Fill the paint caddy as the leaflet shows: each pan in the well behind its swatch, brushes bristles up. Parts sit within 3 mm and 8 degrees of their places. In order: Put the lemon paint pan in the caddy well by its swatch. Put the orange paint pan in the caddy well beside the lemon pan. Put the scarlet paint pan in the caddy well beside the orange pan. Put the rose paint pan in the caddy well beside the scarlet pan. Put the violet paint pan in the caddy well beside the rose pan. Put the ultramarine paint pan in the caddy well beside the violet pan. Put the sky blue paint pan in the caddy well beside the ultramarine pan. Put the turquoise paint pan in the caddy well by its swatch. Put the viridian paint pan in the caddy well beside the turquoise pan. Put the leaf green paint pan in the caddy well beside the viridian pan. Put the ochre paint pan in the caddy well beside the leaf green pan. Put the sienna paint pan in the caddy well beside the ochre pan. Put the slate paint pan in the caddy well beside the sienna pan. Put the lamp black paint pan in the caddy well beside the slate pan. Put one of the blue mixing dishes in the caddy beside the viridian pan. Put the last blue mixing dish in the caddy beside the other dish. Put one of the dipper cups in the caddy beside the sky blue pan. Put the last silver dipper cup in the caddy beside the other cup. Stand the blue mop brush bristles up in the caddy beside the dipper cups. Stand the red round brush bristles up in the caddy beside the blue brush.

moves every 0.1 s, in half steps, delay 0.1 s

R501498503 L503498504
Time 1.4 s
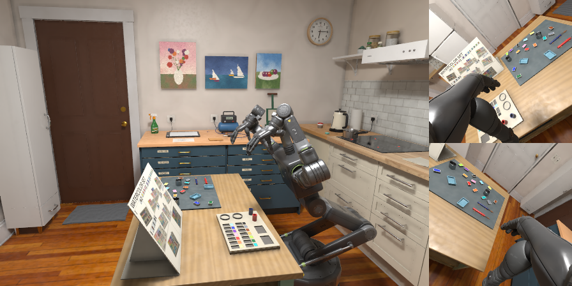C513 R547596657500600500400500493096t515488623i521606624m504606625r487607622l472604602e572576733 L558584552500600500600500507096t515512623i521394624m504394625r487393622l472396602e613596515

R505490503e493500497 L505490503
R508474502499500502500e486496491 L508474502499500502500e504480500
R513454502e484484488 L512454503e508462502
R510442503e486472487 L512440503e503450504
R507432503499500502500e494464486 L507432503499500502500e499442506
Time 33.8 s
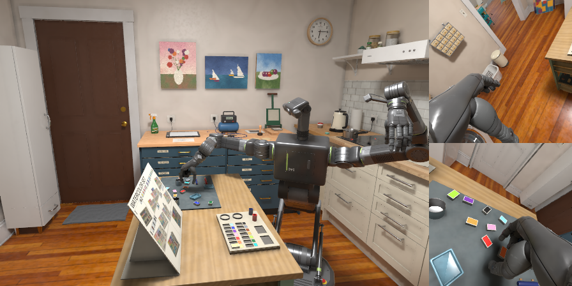C513 R464640597500600499402500518028t515517625i515577625m507543574r490540566l479539560e506596670 L670559489500600500539500592096t515512623i521394624m504394625r487393622l472396602e727571523

R487538536
R496526512
R499512504
hold
hold
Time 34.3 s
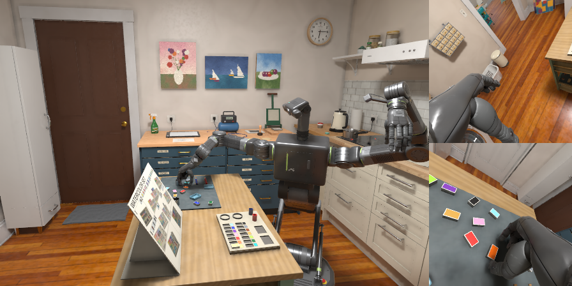C513 R460647606500600500402500520028t515517625i515577625m507543574r490540566l479539560e511594676 L670559489500600500539500592096t515512623i521394624m504394625r487393622l472396602e727571523

hold
R502514498t500506500i500494500
R504528499502502498500t500511500i500489500
R504528499t500504499i500496499
R502514498t500501500i500499500
Rt500503500i500497500
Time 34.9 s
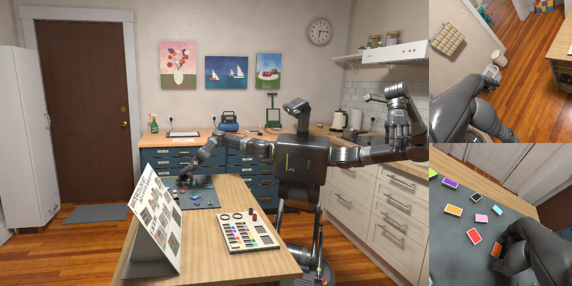C513 R460651606501600501402501521017t515524624i515569625m507543574r490540566l479539560e510594675 L670559489500600500539500592096t515512623i521394624m504394625r487393622l472396602e727571523

Rt500503500i500497500
Rt500505500i500496500
R502492500t500505499i500495499
R505470493t501510498i501490498m500500497r500500497l500500498
R509446479498498502500t501514496i502486496l501500497
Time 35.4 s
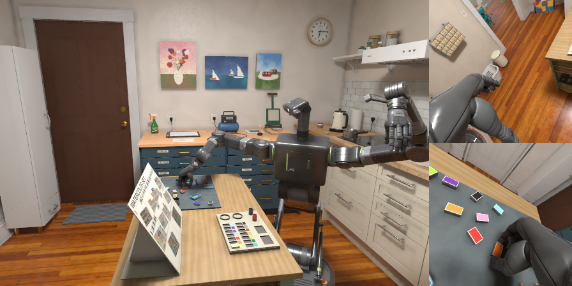C513 R460651606501600501402501521015t515526624i515568625m507543574r490540566l479539560e510594675 L670559489500600500539500592096t515512623i521394624m504394625r487393622l472396602e727571523

R524434447498496502500i502486496m500500497r500500497
R539440417498492502500t501514496i502485496m500500497r500500497l501501497
R548460392498490502500m500500497r500500497
R551478384496490501500m500500497l500500498
R553492385496490501500m500500497r500500497l500500498
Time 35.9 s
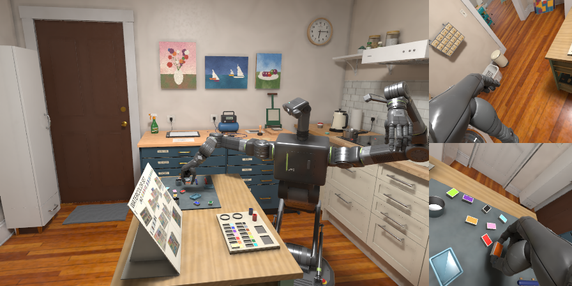C513 R466640592499600499401500517013t515527624i515567625m507544569r490540561l479540555e504596667 L670559489500600500539500592096t515512623i521394624m504394625r487393622l472396602e727571523

R554496383495490503500
R554498383497490504500m500500497r500501497l500501498
R553498385498490502500
R553498385496490501500e479514384
R556498383496490501500m500501498r499501499l500501498e485510383
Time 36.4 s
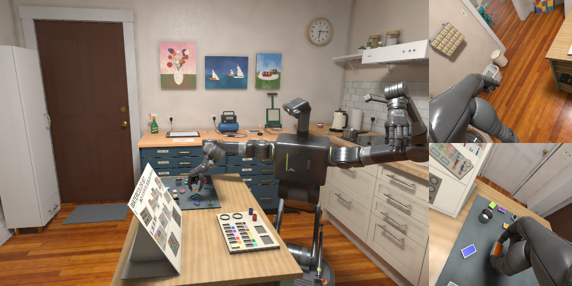C513 R478639564498600496400498509013t515527624i515567625m507544565r490541557l479541553e494601642 L670559489500600500539500592096t515512623i521394624m504394625r487393622l472396602e727571523

R555496385495490503500
R555498385495490503500
R553496385495490503500r500502499
R553498385496490501500
R553498387496490501500
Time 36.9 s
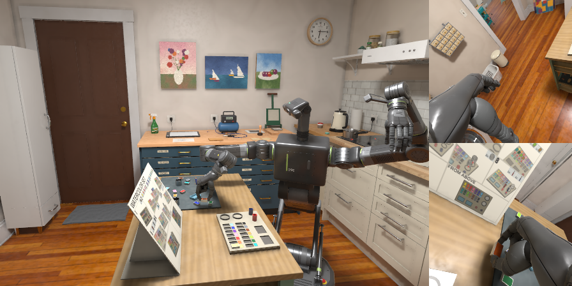C513 R491639536497600493400497501014t515527624i515567625m507545563r490542556l478542551e493604614 L670559488500600500539500592096t515512623i521394624m504394625r487393622l472396602e727571523

R553498387495490503500e532500392
R553498385493490503500e540496393
R553498385493490503500e546496396
R553498387496490501500e553498401
R555498385495490503500e559496402
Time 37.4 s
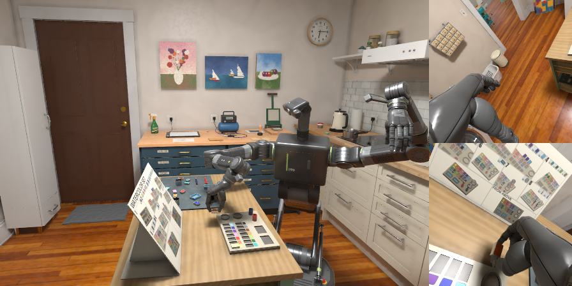C513 R503639509496599490400495493014t515527624i515567625m507545563r490543556l478542551e501604588 L670559489500600500539500592096t515512623i521394624m504394625r487393622l472396602e728571523

R553496387495490503500
R553502389493490503500
R548512394494490501500
R542528407496492501500
R528542435496494501500
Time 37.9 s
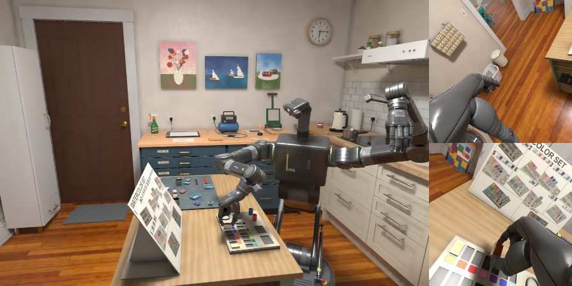C513 R516640481495599486401493486014t515527624i515567625m507545563r490543556l478542551e517604566 L670559488500600500539500592096t515512623i521394624m504394625r487393622l472396602e727571523

R515544466
R501530490
R498512500
hold
hold
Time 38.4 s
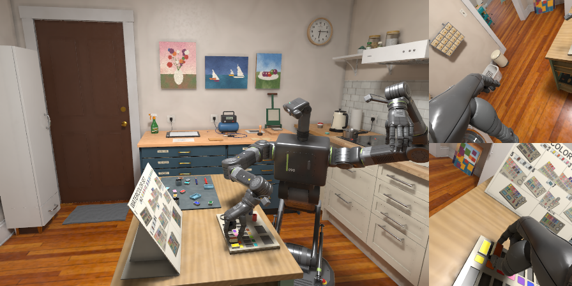C513 R520648472495599485402492483014t515527624i515567625m507545563r490543556l478542551e524607560 L670559489500600500539500592096t515512623i521394624m504394625r487393622l472396602e727571523

hold
R500498502
hold
R497498506
hold
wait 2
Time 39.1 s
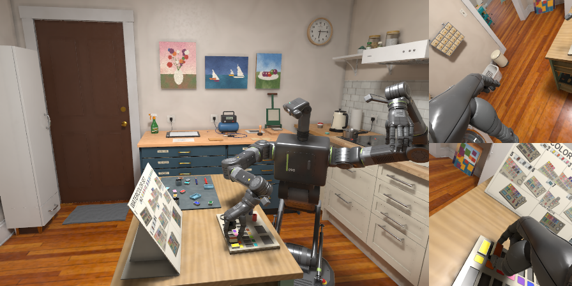C513 R520648472495599485402492483014t515527624i515567625m507545563r490543556l478542551e524607560 L670559488500600500539500592096t515512623i521394624m504394625r487393622l472396602e727571523

R502504502498498500500
R501508504496498499500
R501510504
R499506504e497500504
R501504504t500513497e500496502
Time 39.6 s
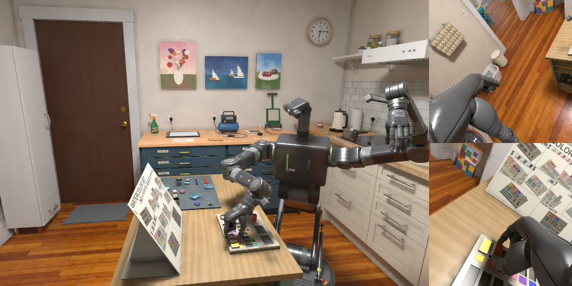C513 R520649472495598483402492482014t515527624i515567625m507545563r490543556l478542551e523608561 L670559489500600500539500592096t515512623i521394624m504394625r487393622l472396602e727571523

R503502507498500498500
R499500506499500490500
R495502503504500484500
R494502497518500488500t500512497i502487496
R499502494529500498500
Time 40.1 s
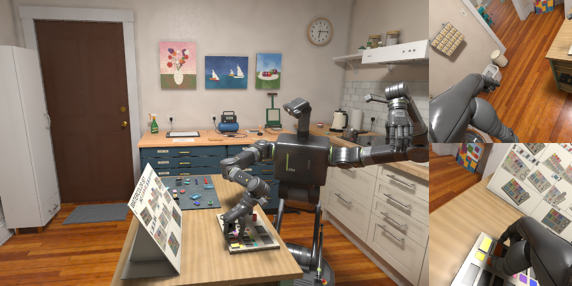C513 R520650473501599484402499482014t515527624i515566625m507545563r490543556l478542551e522608562 L670559489500600500539500592096t515512623i521394624m504394625r487393622l472396602e728571523

R501500496526500504500t500512497i502488497
hold
Rt500514497i502486497
Ri502486496
hold
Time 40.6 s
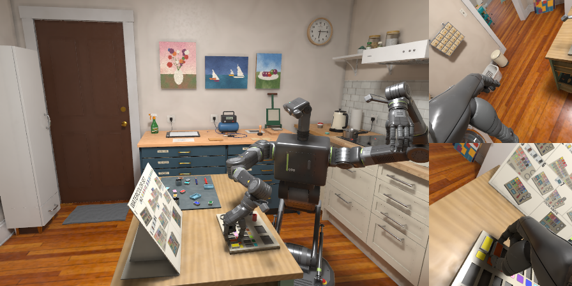C513 R521650472500600498402500482014t515527624i515566625m507545563r490543556l478542551e529606556 L670559488500600500539500592096t515512623i521394624m504394625r487393622l472396602e727571523

Rt500507498i501493498
Rt500500499i500501500
R498498502t500499500i500501500
Rt500498500i500502500
Rt500498500i500502500
Rt500498500i500503500
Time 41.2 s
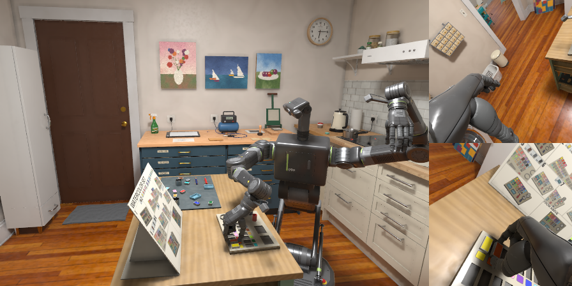C513 R520650472500600498402500482017t515525624i515568625m507545563r490543556l478542551e529606556 L670559489500600500539500592096t515512623i521394624m504394625r487393622l472396602e727571523

R499496504t500492500i500509500m500499504r500498504l500499503
R499492504t500493500i500510500m500498507
R497478508i500507500m500498507r500498507l501498506
R491454517500498500500i500501500m499500506r500500504l500499503
R480442541500494500500m499501505r500500504
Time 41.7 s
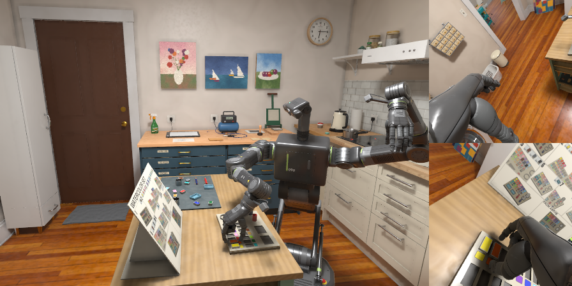C513 R520649473500600498402500482028t514517624i515578625m507543569r490541560l478540554e529605557 L670559488500600500539500592096t515512623i521394624m504394625r487393622l472396602e727571523

R461444573500488500500r500500502l500500502
R447464599500482500500i500499500r500500502e399492592
R439480612500480498500r500500502e399496608
R438492616502478498500l501500502
R440496617502480498500r500499501
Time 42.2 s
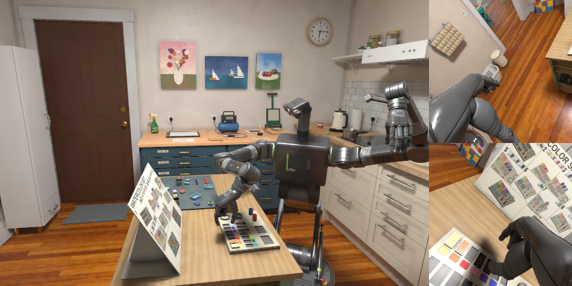C513 R511639489500600497404499472029t515517624i515577625m506544574r490541565l478540558e511602573 L670559489500600500539500592096t515512623i521394624m504394625r487393622l472396602e727571523

R440500617502478500500
R440500617502480500500l500499501
R438498616502480500500
R438498616502480498500
R439498614502478498500
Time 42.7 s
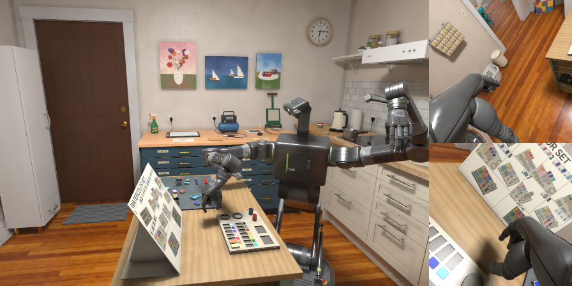C513 R497639516500600498410499457029t515517624i515577625m506544574r490540566l479539560e496604603 L670559489500600500539500592096t515512623i521394624m504394625r487393622l472396602e728571523

R441498615502480498500
R441498615500480500500
R440498617500480500500
R441498615500478500500
R441498615500480500500
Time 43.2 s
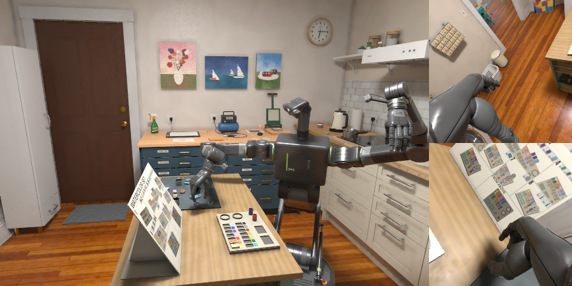C513 R483639543500600499418500442029t515517624i515577625m506544574r490540566l478539560e493602636 L670559489500600500539500592096t515512623i521394624m504394625r487393622l472396602e728571523

R441498613500480500500
R441498613500480500500e544480610
R441496613502480500500e548486598
R441498615500480500500e552488588
R443506611500480500500e549490576
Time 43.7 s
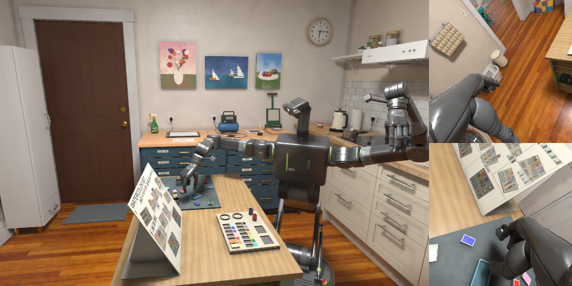C513 R468639569500600500429500429029t515517624i515577625m506544574r490540566l478539560e503597664 L670559489500600500539500592096t515512623i521394624m504394625r487393622l472396602e728571523

R446520605502482500500
R457530583500484500500
R472540552
R488536525500496500500
R497520508
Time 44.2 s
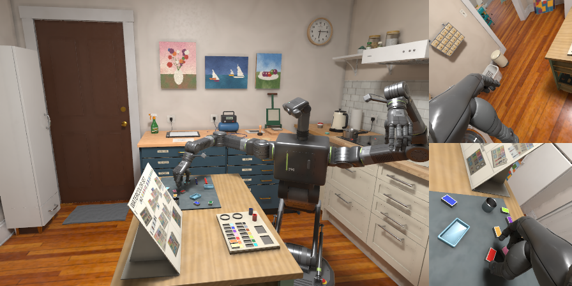C513 R457644591500600499439500420029t515517624i515577625m506544574r490540566l478539560e512595677 L670559489500600500539500592096t515512623i521394624m504394625r487393622l472396602e728571523

hold
hold
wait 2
R503498496
R503498494
hold
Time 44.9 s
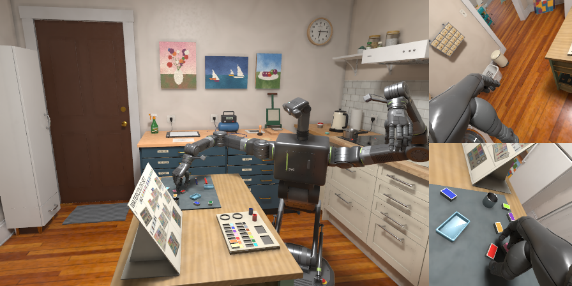C513 R457647592500600500440500420029t515517624i515577625m506544574r490540566l478539560e512595678 L670559489500600500539500592096t515512623i521394624m504394625r487393622l472396602e728571523

hold
hold
R504516503t501503500i500498500
R504530503502498500500t501508500i500492500
R504530503t501502500i500497500
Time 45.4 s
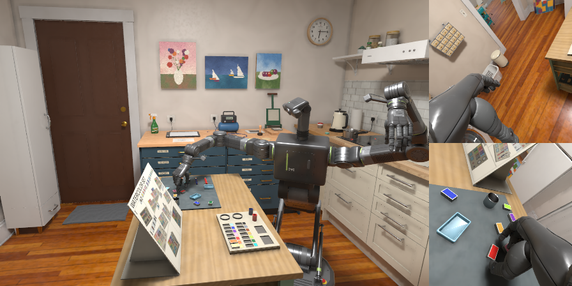C513 R457649592500600500440500420027t515518624i515576625m506544574r490540566l478539560e512595677 L670559489500600500539500592096t515512623i521394624m504394625r487393622l472396602e728571523

R502514500t500505499i500495499m500500499r500500499l500501499
Rt499500500i500498500m500500501r500500501
Rt500503500i500496500
Rt500502501m500500501r500500501l501500501
R502494498t500504500i499496500
R505472493500502500500t500504500i500496500
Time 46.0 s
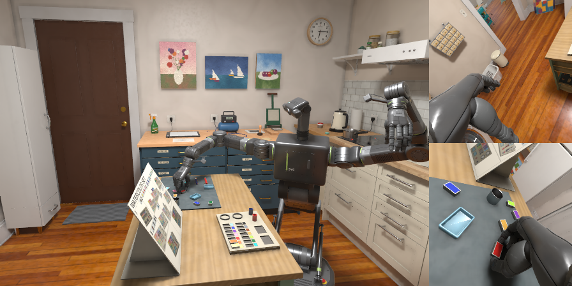C513 R457652592500600501440501420018t515523624i516569625m506543574r490540567l478540559e512595677 L670559489500600500539500592096t515512623i521394624m504394625r487393622l472396602e728571523

R511448481498504502500i500498500r500500499
R527434453498510502500t500508498i501493498m500500498r500500498l500500498
R543440426498514500500t501513497i502488497m500500497r500500497
R555458403496518499500t501513496i501487496m500500497r500500497l500500497
R558476395496520499500t501513497i501486497m500500497r500500497
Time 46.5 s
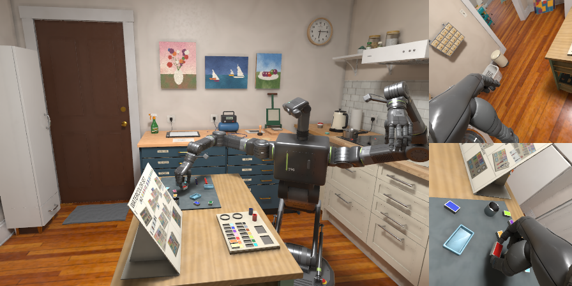C513 R461642584500600499436499423014t515526624i516567625m506543573r490540565l479539558e510594675 L670559489500600500539500592096t515512623i521394624m504394625r487393622l472396602e728571523

R559490391496520499500i501486496m500500497r500500497l501500498
R561496390496520499500m500500497r500500497l501501498
R561498390494520501500t501514497m500500497r500500497l501501498
R562498392494522501500
R560496394496522501500i502488497m500500497r500501497l500500498
